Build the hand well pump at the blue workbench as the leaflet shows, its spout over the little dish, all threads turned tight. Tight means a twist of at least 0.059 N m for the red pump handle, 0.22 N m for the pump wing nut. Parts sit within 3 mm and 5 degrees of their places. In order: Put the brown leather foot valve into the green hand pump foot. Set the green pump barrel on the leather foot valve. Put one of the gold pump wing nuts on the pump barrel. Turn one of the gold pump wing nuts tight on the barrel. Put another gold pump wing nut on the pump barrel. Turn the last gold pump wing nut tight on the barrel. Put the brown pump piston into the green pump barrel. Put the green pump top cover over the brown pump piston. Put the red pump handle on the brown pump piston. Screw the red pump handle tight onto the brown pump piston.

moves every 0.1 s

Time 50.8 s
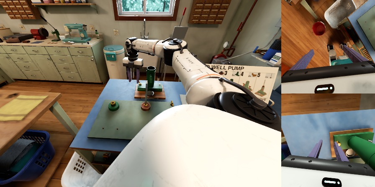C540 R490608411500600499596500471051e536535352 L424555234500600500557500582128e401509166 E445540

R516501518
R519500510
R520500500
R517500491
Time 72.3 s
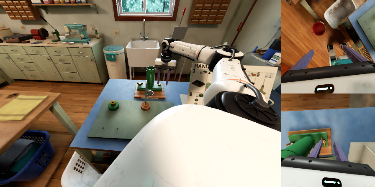C540 R541606406500600498596500473051e580539342 L424554234500600501557499582128e400509167 E445540

R513504523
R518505511
R513497503
R507494501501500500500
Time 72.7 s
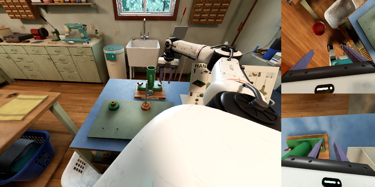C540 R547607409500600499596500473051e579539342 L424554234500600500557500582128e401509166 E445540

R501493501501495500500
R499492500501489500500
R491493495500484500500
R483497491500482500500
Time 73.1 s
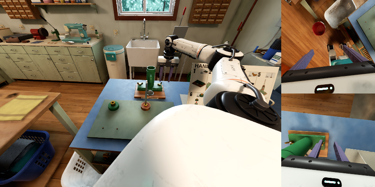C540 R545604408500600500600500491051e580539342 L424554234500600500557500582128e401509166 E445540

R478500490500481499500
R480501491500483499500
R488501494500489500500
hold
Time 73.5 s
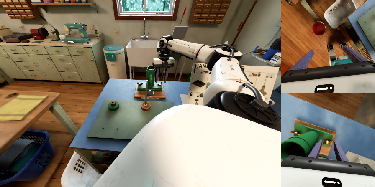C540 R538604405501600500599499512051e579539342 L424554234500600500557500582128e401509166 E445540

hold
R500500500
R499500500499497500472
R499500500499479500500
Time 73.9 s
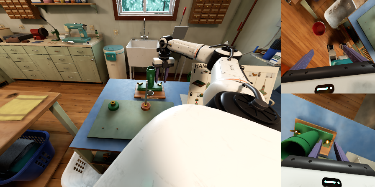C540 R538604405500600500598500517051e579539342 L424554234500600500557500582128e401509166 E445540

R500500500500460501500
R500500500500451501500
R500500500500450500500
R500500500500450500500
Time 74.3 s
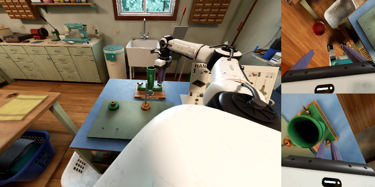C540 R538605405500600500562500578023e579539342 L424554234500600500557500582128e401509166 E445540

R500500500500449500500
R500500500500449500500
R500500500500452500500
R499501500500463500500
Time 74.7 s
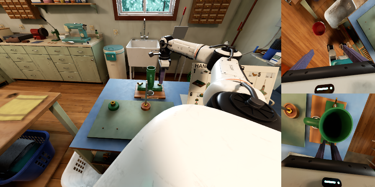C540 R538604405500600500494500600023e579539342 L424554234500600500557500582128e401509166 E445540

R498503499500475499500
R498505499500481499500
R499506500500484500500
R500505500
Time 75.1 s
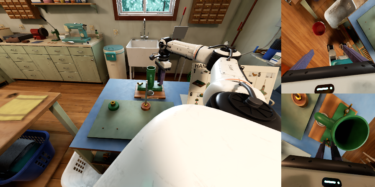C540 R537607405501600500467500594023e579539342 L424554234500600500557500582128e401509166 E445540

R500504500500502500500
R500503500500509500500
R500502500500513500500
R500501500500520500500
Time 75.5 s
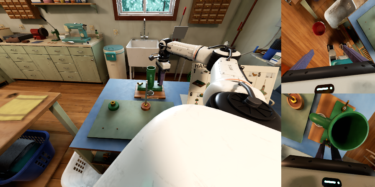C540 R537608405501600500482500598023e579539342 L424554234500600500557500582128e401509166 E445540

R500500500500528500500
R500500500500531500500
R500500500500531500497
R500500500500528500509
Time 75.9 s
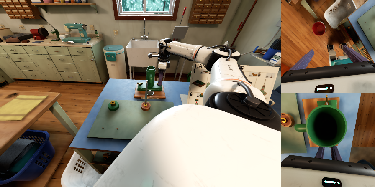C540 R537608405501600499527500596023e579539343 L424554234500600500557500582128e401509166 E445540

R500500500500523500500
R500500500500521500500
R500500500500521500500
R500500500500522500500
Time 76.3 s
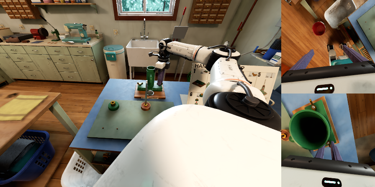C540 R537608405500600499556501583023e578539343 L424554234500600500557500582128e401509166 E445540

R500500500500520500500
R500500500501513500500
hold
hold
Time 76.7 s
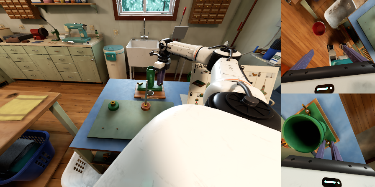C540 R537608405500600500567500574024e579539342 L424554234500600500557500582128e401509166 E445540

R500500500499502500512
hold
R500500500500501500500
hold
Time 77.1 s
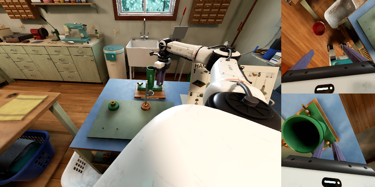C540 R537608405500600499568500573036e579539342 L424554234500600500557500582128e401509166 E445540

R500498500
R500489500
R499477498500500501504
R497464495
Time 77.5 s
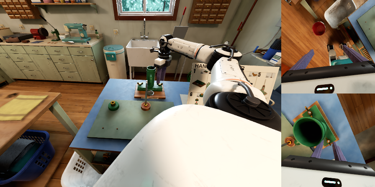C540 R537601404499600500568501573040e579539342 L424554234500600500557500582128e401509166 E445540

R495454492501500500500
R492450488501500501500
R490450484501500501500
R486456477501500502500
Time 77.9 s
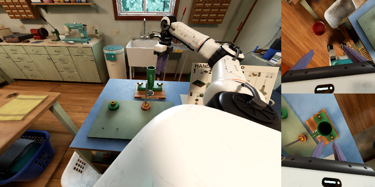C540 R533579398498600502568500573040e580537342 L424554234500600500557500582128e401509166 E445540

R480464470502500502500
R476473463503500503500
R473480458503500504500
R472485455503500504500
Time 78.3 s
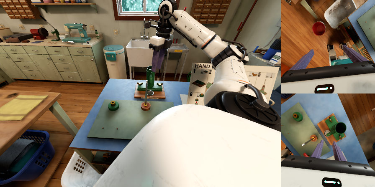C540 R522568381493599508568499573040e582537340 L424554234500600500557500582128e401509166 E445540

R472487455502500504500
R472491456502500505500
R473497458502500505500
R479503467501500503500
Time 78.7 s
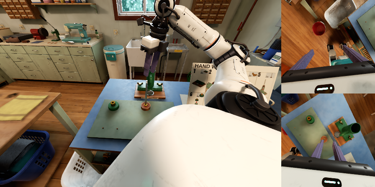C540 R511565363487598513569499573040e583537340 L424554234500600500557500582128e401509166 E445540

R486506478500499502500
R492505489
R497503497499500501500
R499501499
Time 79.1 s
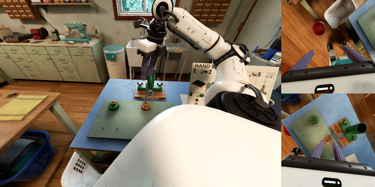C540 R509566359486598513568500573040e583537340 L424554234500600500557500582128e401509166 E445540

hold
R500501500
R500508500
R500516500
R501521500501500500500
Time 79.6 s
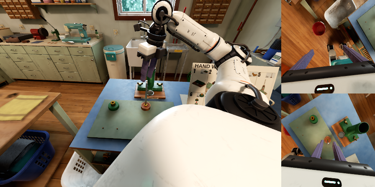C540 R509570359486598513568500573040e584537339 L424554234500600500557500582128e401509166 E445540

R501523500
R500525499
R500524499e508505494
R500521500e506505496 Le500502501
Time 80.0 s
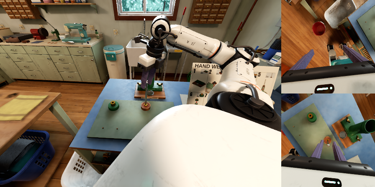C540 R509580359486598514568500573040e588538336 L424554234500600500557500582128e401509166 E445540

R500516500
R499508500
hold
hold
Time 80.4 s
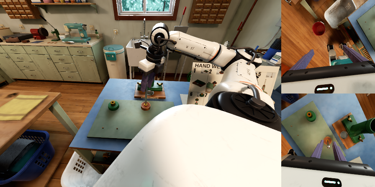C540 R509584359486598514568500573040e589538335 L424554234500600500557500582128e401509166 E445540

R500500500500500500460
hold
hold
hold
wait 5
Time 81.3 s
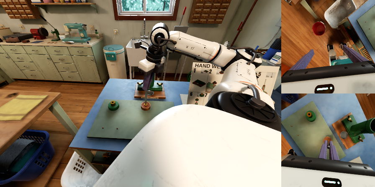C540 R509584359486598514568500573010e589538335 L424554234500600500557500582128e401509166 E445540

hold
R500498500
R500490500
R499479501
R497467504
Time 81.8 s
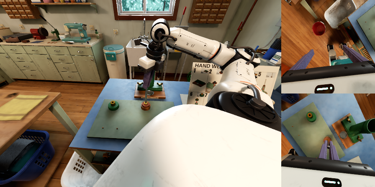C540 R509580359486598513568500573010e588538336 L424554234500600500557500582128e401509166 E445540

R494458508
R487457517
R482461526e468488517
R482465532e469485515
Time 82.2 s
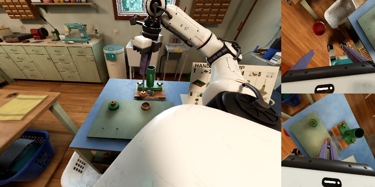C540 R504563366486598513568500573010e576535344 L424554234500600500557500582128e401509166 E445540

R484467536
R488467537
R494466538501500501500e476476505
R502465537e485468499
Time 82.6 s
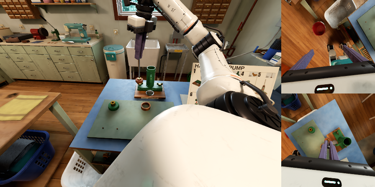C540 R498548382486598512568501573010e563527348 L424554234500600500557500582128e401509166 E445540

R510464537e488467496
R518470535e491472495
R524478534e495478494
R530490532
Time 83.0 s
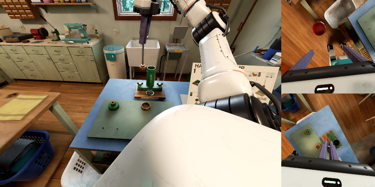C540 R505535397485598512568501573010e558514346 L424554234500600500557500582128e401509166 E445540

R534501528
R529507520
R520506513
R510503506
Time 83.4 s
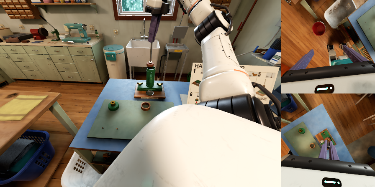C540 R517536406485598513568501573010e560514346 L424554234500600500557500582128e400509166 E445540

hold
hold
R500504500
R500509499500500499500
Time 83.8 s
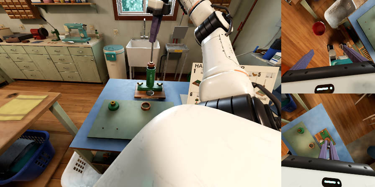C540 R518537407485598514568500573010e561515346 L424554234500600500557500582128e401509166 E445540

R500510499
R500509500
R500512500
R500517500
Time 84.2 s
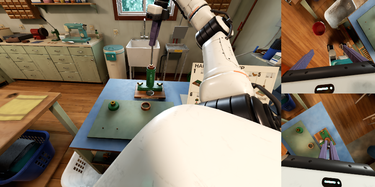C540 R518542407486598514568500573010e563518346 L424554234500600500557500582128e401509166 E445540

R500524499
R500529500
R500531500
R500531500
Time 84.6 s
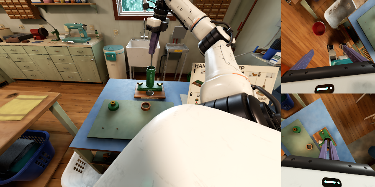C540 R518555407486598514568500573010e568525346 L424554234500600500557500582128e401509166 E445540

R500531500
R500530500
R500528499
R500524499
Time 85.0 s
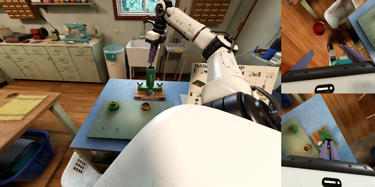C540 R518568406486598514568500573010e573531345 L424554234500600500557500582128e401509166 E445540

R500516500
R500509500
R500504499
hold
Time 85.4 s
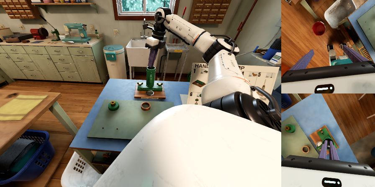C540 R518573406486598514568500573010e574533344 L424554234500600500557500582128e401509166 E445540

R500500500
hold
R500501500500500500522
hold
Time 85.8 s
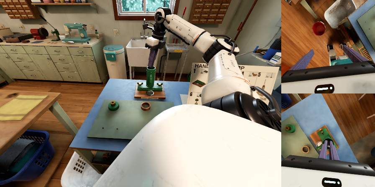C540 R518573406486598514568500573010e574533344 L424554234500600500557500582128e401509166 E445540

hold
hold
hold
hold
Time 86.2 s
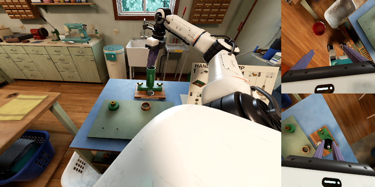C540 R518574406486598514568500573032e575533344 L424554234500600500557500582128e401509166 E445540

R500498500
R500489500
R500477500
R499463500e490484502
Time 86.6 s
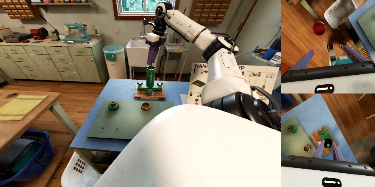C540 R518567406486598514568500573032e573531345 L424554234500600500557500582128e401509166 E445540

R499454499500500500519
R496455497
R493466494499500499500
R486483488499500498500
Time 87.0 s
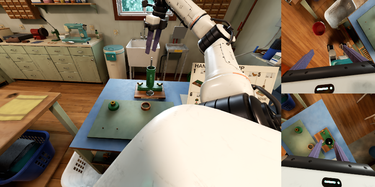C540 R516550404486598513568500573051e567523346 L424554234500600500557500582128e401509166 E445540

R478500482499500498500
R471516477498500498500
R468527474498500498500
R467533473497500498500
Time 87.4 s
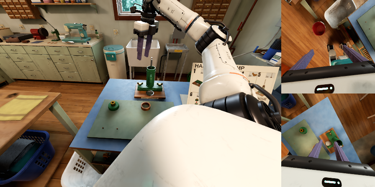C540 R503558394490599511568499573051e565523347 L424554234500600500557500582128e401509166 E445540

R468536474497500498500
R468537474498500498500
R468537474498500498500e490501503
R468536474497500498500e485499504
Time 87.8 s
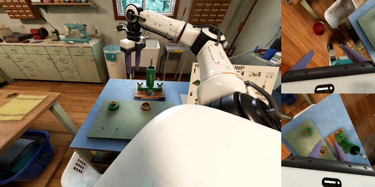C540 R489574383494600508568499573051e561525348 L424554234500600500557500582128e401509166 E445540

R468535474497500499500e484500504
R468536474497500499500
R469536474498500498500
R469536474498499498500
